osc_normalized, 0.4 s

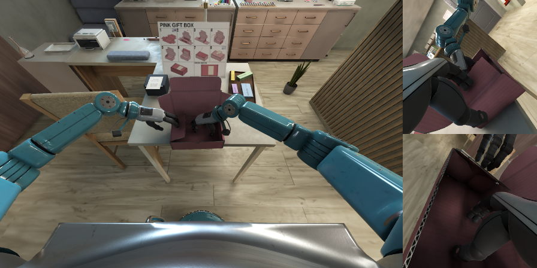R 516 -9 797, 1 0 -100, 34 94 1, 61, tips 15 11 124, 21 87 125, 4 87 125. L 496 143 866, 18 -33 -93, -3 94 -34, 59, tips 15 -11 125, 21 -86 126, 4 -83 126. Base. Head 0 56. Camera 148 0 1323, 56 0 -83, 0 -100 0

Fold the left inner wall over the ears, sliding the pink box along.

[0.000, 0.000, 0.000, 0.000, 0.000, 0.000, -0.36, 0.000, 0.000, 0.000, 0.000, 0.000, 0.000, 0.000, 0.000, 0.000, -0.003, 0.001, -0.076, 0.166, 0.009, -0.002, -0.19, 0.000, 0.000, 0.000, -0.001, 0.015, -0.008, 0.000, 0.000, 0.000, 0.000, 0.000, 0.000, 0.000, 0.000]
